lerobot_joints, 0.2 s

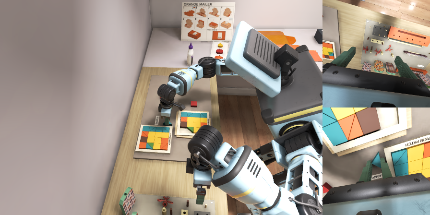R joints 112 14 -82 69 80 -91 58, 605 -75 839, 0 1 -100, 8 100 1, 24. L joints 161 66 -100 93 108 -116 30, 451 435 1124, 0 0 -100, 0 100 0, 110. Torso joints 358. Base. Camera 502 810 1831, 11 -70 -70, -99 -11 -4
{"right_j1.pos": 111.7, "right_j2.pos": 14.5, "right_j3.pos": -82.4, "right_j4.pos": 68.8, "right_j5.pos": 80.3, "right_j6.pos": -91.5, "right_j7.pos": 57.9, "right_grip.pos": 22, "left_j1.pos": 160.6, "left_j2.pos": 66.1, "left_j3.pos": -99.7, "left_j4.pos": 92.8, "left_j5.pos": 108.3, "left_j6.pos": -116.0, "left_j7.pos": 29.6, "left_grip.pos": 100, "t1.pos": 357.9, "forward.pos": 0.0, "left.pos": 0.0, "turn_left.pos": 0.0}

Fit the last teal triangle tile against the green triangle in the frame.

{"right_j1.pos": 113.2, "right_j2.pos": 14.6, "right_j3.pos": -81.3, "right_j4.pos": 69.4, "right_j5.pos": 81.1, "right_j6.pos": -93.4, "right_j7.pos": 56.8, "right_grip.pos": 14, "left_j1.pos": 160.6, "left_j2.pos": 66.1, "left_j3.pos": -99.7, "left_j4.pos": 92.8, "left_j5.pos": 108.3, "left_j6.pos": -116.0, "left_j7.pos": 29.6, "left_grip.pos": 100, "t1.pos": 357.9, "forward.pos": 0.1, "left.pos": -0.1, "turn_left.pos": 0.0}
